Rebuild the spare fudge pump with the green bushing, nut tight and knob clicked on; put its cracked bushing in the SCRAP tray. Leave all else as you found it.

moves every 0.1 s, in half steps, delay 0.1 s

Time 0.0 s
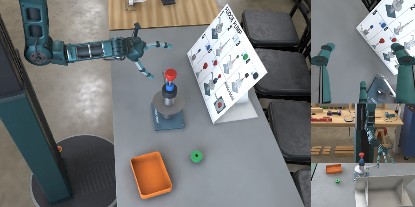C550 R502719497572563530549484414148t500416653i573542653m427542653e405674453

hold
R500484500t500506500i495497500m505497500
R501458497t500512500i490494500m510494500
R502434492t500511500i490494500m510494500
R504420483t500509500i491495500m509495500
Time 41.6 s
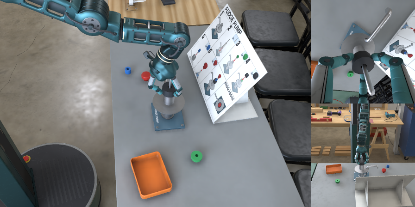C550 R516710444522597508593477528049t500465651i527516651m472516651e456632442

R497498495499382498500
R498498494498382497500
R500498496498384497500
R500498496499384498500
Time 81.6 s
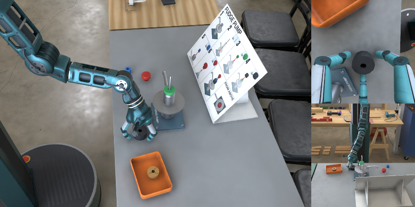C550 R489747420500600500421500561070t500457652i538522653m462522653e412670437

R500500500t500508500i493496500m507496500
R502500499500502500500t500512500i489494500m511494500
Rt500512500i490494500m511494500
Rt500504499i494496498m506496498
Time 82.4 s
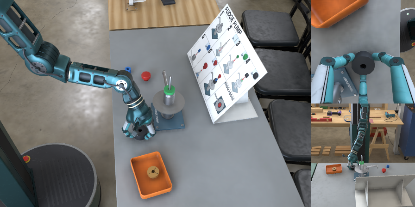C550 R489745420500600500421500561048t500468651i528516652m471517652e412670437

R508424509500498500500t500530486
R518412517500496500500t500529486
R529404527498494501500
R537400531499492503500
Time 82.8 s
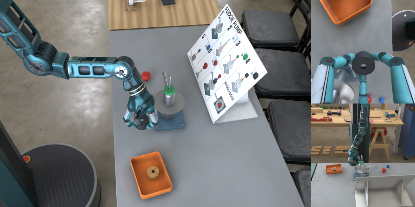C550 R493727423501600500419501559048t500468651i528516652m471517652e412670438

R539398534501492502500
R539398534501492502500
R539400534501492502500
R539400534500492500500
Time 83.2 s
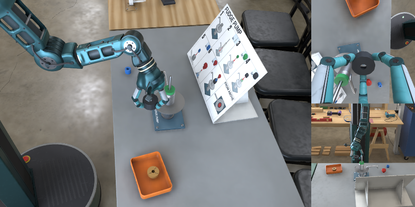C550 R500709430500600500416500555048t500468651i528516652m471517652e419667439

R540402536500492500500
R543406537500494500500
R550424544501494502500
R551450546501494502500
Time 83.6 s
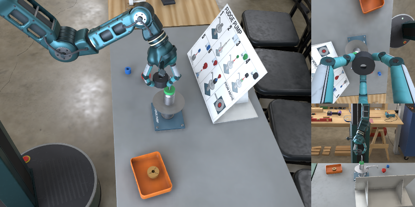C550 R510687438500600500413500550048t500468651i528516652m471517652e435657443

R539486534500494500500
R522516519
R508520509
hold
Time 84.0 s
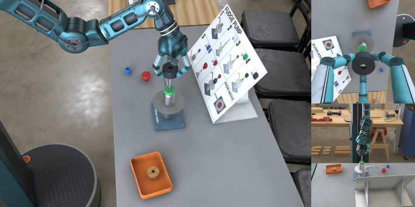C550 R516687444500600500412500548048t500468651i528516652m471517652e439653446

hold
R499512498
R501524497
R501536497500494500500
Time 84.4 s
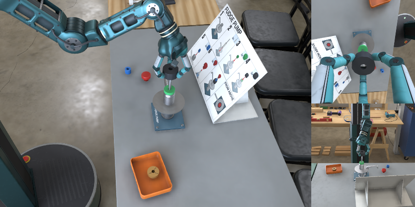C550 R516689443500600500412500548048t500468651i528516652m471517652e439653446

R500544500500486500500
R498562501500478500500
R500572500500472500500
R499566498500474500500
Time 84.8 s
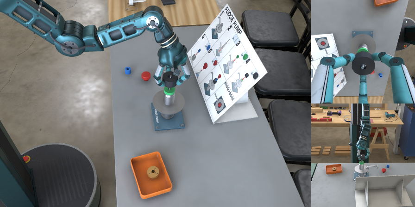C550 R516700443500600500407500537048t500468651i528516652m471517652e436656445

R499550498502482499500
R500536500
R500528500
R500514500499500498500
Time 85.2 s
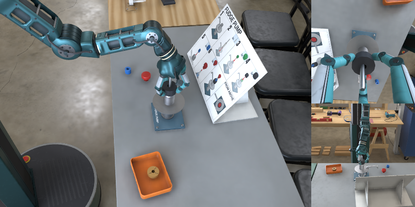C550 R516710443500600500404500527048t500468651i528516652m471517652e433658444

R497506499
hold
hold
R497504499501518502500
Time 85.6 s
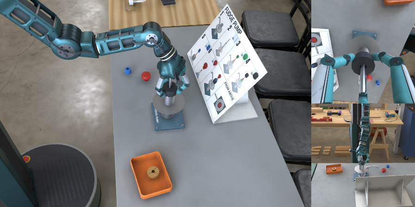C550 R516710443501600500404501527048t500468651i528516651m471517652e433658444

R497504499500538500500
R497504499500560500500
R496504500498578501500
R497504499498586501500i462479476
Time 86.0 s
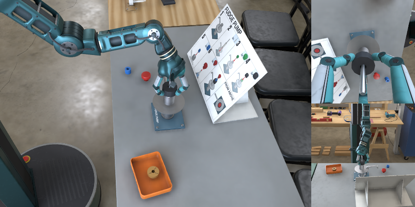C550 R516710443501600501416500555048t500468651i528516651m471517652e435657445

R497504499500590500500
R497504499500590500500
R497504499498588501500
R497504499498578501500i462480476
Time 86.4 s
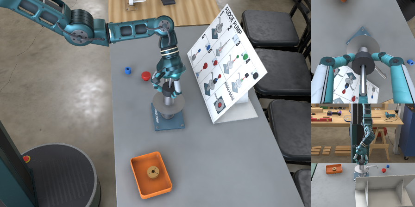C550 R516711443501600501465500594048t500468651i528516651m471517652e443649449

R498504501498566501500i462480476
R497504499499544503500i462480476
Ri462480477m539479476
R497504499500506500500i462480477m539479476
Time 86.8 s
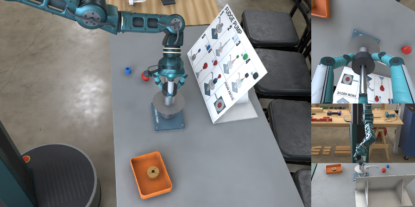C550 R516711443500600500503500600048t500468651i528516651m471517652e454634451

Ri462480476
Ri462480476
R500500500500500500500i462480476m539479475
Ri462480476m539479475
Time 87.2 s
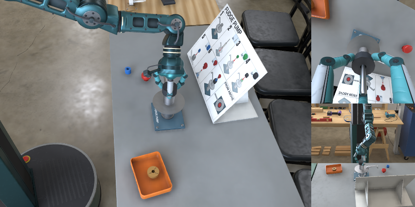C550 R516711443501600500505500600048t500468651i528516651m471517652e454634451

Ri462480476m539479475
Ri462480476m539479475
Ri462480476m539479475
R500502500t500515494i479489491m522488491
R499504498t500501500i499500500m501500500
R497504499498500501500t500499500i501500500m499500500
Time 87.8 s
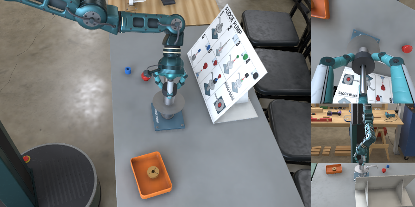C550 R516711443501600500504500600049t500468651i528516652m471517652e454634451

Rt500499500i501500500m499501500
R500504500501490502500t500498500i501501500m499500500
R500500500506474501500t500498500i502501500m499500500
R499496498510450501500t500494500i505503500m496502500
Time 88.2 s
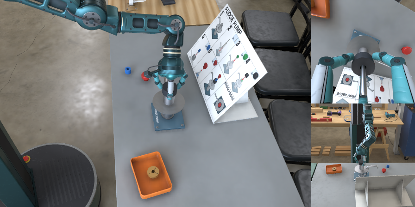C550 R516711443500600501499499600054t500465651i530518652m468518652e454634451

R499496498514426503500t500494500
R501498497516412506500t500496501
R503498498515406509500
R505498497514404510500t500499501
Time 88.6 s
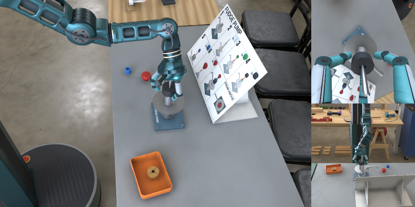C550 R516710443492599510442487580065t500459652i535520652m465520652e445647446

R504500500512404511500
R504500500509410511500
R503498501504422507500
R500498500501444502500i501500501
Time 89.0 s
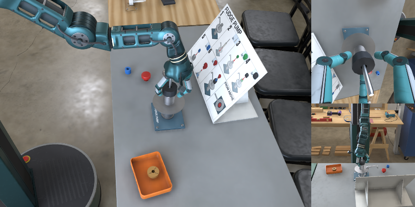C550 R516710443478597506407477529065t500459653i535520652m464521652e446646442

R500500500502472499500
hold
hold
hold
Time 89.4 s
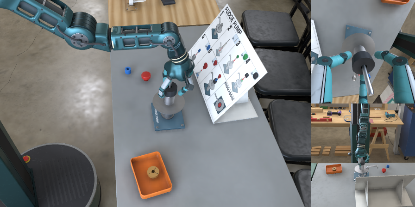C550 R516710443478598504404478517066t500459653i536521653m464521652e446646442

Rt500505500i495497500m504497500
R498500501498502501500m508495500
Rt500505500i495497500m504498500
R500500500500502500500t500505500i495497500m504498500
R499500498500516500500t500507498i492495497m507496498
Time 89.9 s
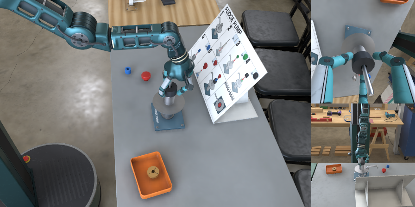C550 R516710443478597504404478519055t500463653i530517653m469518652e446646442

R499500498500538500500t500519493i477487490m523487490
R496500498500570500500t500530487i466480480m536479479
R496498498500598500500t500531486i465480478m537479477
R495498496500612500500i465480479m536479479
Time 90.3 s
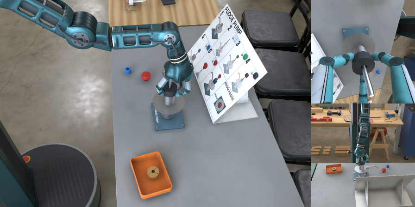C550 R516711443481597512417478551050t500465652i528516652m471516652e446646443

R495498496500616500500t500529487i466481480m535480479
R496498498501616502500
R496498498501616502500t500528488i467481481m534480480
R494498499501616502500
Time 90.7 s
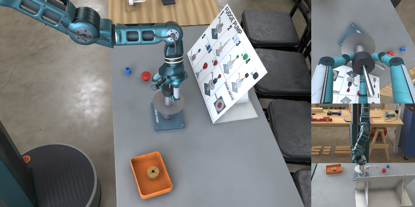C550 R516711443496597522482477596049t500466652i528516652m471516652e449643444

R494498499499614503500
R496498500501614502500
R496498500500616500500
R496498500502616499500
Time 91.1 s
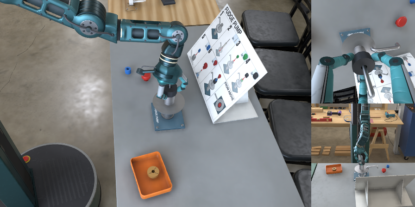C550 R516711443514597518558478578049t500466652i528516652m471516652e453636444

R496498500503616501500
R496498500503616501500
R497498502503616501500
R498498501502616499500
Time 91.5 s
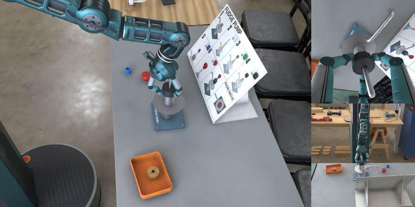C550 R516711444522597499597478500049t500466652i528516652m472516652e457630442

R498498501502616499500
R498498501502616499500
R498498501502616499500
R500498500502616499500
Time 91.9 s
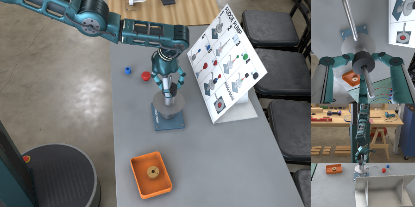C550 R516711444516597484573477435049t500466652i528516652m472516652e456632441

R500498500501618497500
R500498500499618498500
R500498500499616498500
R501498497501616497500
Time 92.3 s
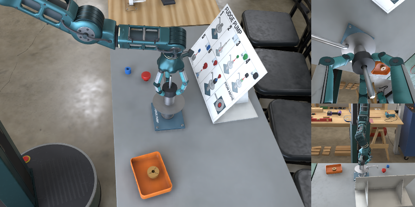C550 R516711444497597477492477403049t500466652i528516652m472516652e451640440

R501498497501616497500
R501498497499616498500
R501498497497614499500
R501498497499598498500
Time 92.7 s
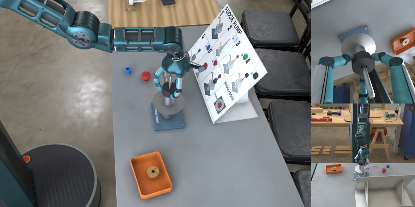C550 R516711443483597485429477433049t500465652i528516652m472516652e448644440

R499498498498576497500
R499496498499542498500
R500496500499516498500
hold
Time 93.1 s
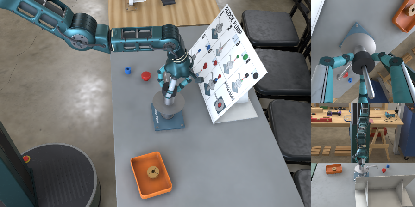C550 R516711443478597494407478471049t500466652i528516652m472516652e446646441

hold
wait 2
Rt500515496i482490493m518489493
Rt500499500i499500500m501500500
Ri501500500m499500500
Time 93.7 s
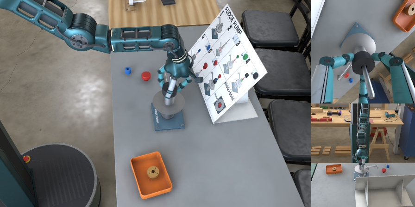C550 R516711443479598494407478471050t500465652i528516652m471516652e446646441

R499498498498496501500t500499500i501501500m499500500
R500500500498482501500t500499500i501501500m499501500
R498500501500462500500t500498500i502501500m499501500
R497500502501430502500t500495500i506503500m495503500
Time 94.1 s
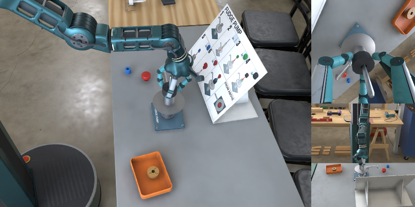C550 R516711443480597490411478459056t500462652i531518652m469518652e446646441

R497500502501402502500i506503500
R498500501500388500500t500498500i504502500
R498500501500384500500
R497500502501384502500
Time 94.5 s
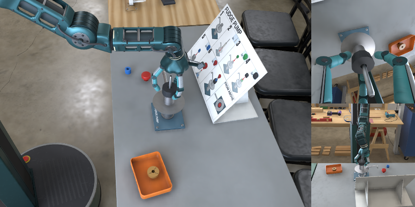C550 R516711443492597478463477410066t500458652i536521652m464520652e449643440

R498498501501384502500
R497500499503386501500
R497498499502384499500
R497498499500384500500
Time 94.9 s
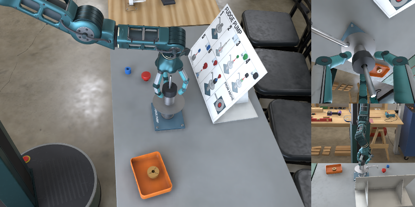C550 R516711443508597479533477408066t500458652i536521652m464521652e452639440

R497500499500386500500
R499500498501386502500
R499500498499386503500
R499496498500384500500
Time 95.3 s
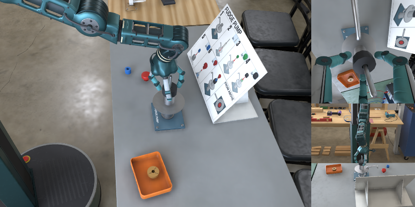C550 R516711443521597491590477462066t500458652i536521652m464521652e456632441

R498498497500384500500
R498500497500386500500
R502498499500384500500
R500502500498384501500
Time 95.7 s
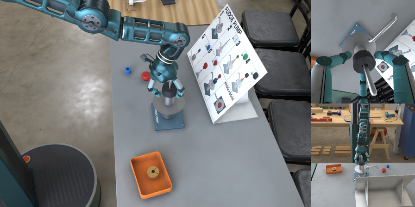C550 R516711443521597510588477541066t500458652i536521652m464521652e457630442

R503500501497386499500
R503500501499386498500
R502500499500384500500
R502500499500384500500
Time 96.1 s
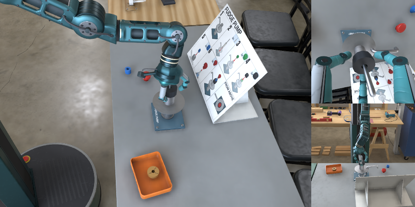C550 R516711443507597522529477593066t500458652i536521652m464521652e453637444

R503500501500386500500
R503502501500386500500
R502500503500386500500
R501500502500384500500
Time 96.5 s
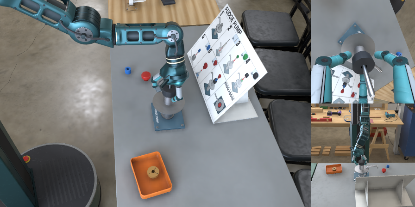C550 R516711443486597518443477579066t500458652i536521652m464521652e449643443

R501500502501388497500
R503500501501404497500
R500500500500426500500
R500500500500458500500
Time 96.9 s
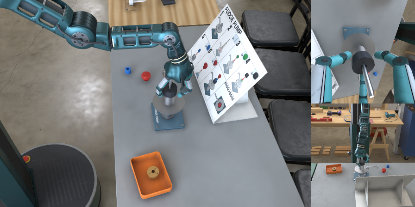C550 R516711443478597505406477524066t500458652i536521652m464521652e446646442

hold
hold
hold
Rt500505500i496498500m504498500
Rt500510500
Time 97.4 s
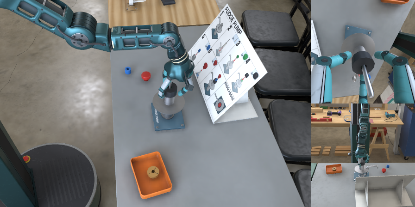C550 R516711443478597504404478518066t500459652i536521652m464521652e446646442

Rt500505500i496497500m504498500
R500500500500502500500t500499500i496497500m504498500
R498500501500500500500i496498500m504498500
R498500501500502500500i496498500m504497500
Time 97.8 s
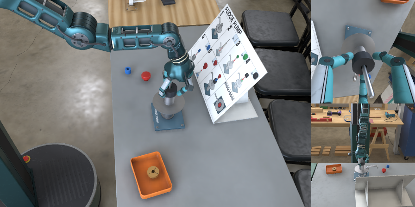C550 R516711443478597504404478518055t500462652i530517652m469518653e446646442

R500500500500516500500t500513497i486492495m515492495
R501500497500538500500t500526491i472484486m529483486
R499500498500570500500t500535485i462478475m539477475
R498498497500598500500t500532486i464479477m538478476
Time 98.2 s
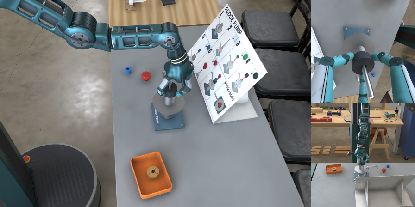C550 R516711443480597510413478543049t500465652i527515652m471517652e446646443

R498498497500612500500t500530487i466481479m536479478
R498498497500616500500t500528488i468482481m534481480
R498498497499616503500t500527489i469483482m533481481
R496498498501614502500i470483483m532482482
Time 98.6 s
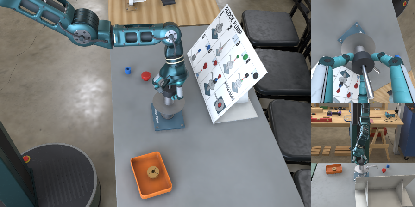C550 R516711443492598521462478590049t500465652i527515652m471517652e448644443

R496498498501616502500t500526490i470483483
R496498498501616502500i470484483
R496498498501616502500i470484483
R496498498500616500500i470484483m532482482
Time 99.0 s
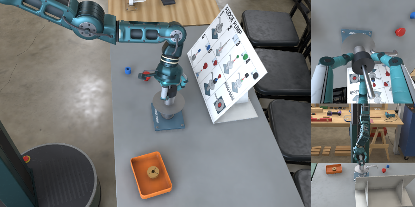C550 R516711444510597520540477589049t500465652i527515652m471517652e452638444

R497498499501616502500t500525490i470484483m532482482
R497498499503616501500i470484484m532482482
R497498499503616501500i471485484m532482482
R496498500502616499500i470484483m532482482
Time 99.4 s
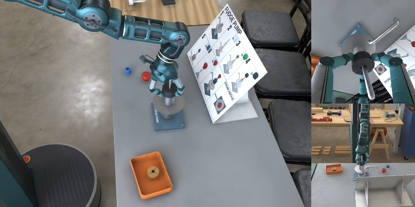C550 R516711444522597504595477520049t500465652i527516652m471517652e458628443

R497498499502616499500i470484483m532482482
R497498499502616499500i470484483m532482482
R497498499502616499500i470485483m532482482
R497498499502616499500i469485483m532483482
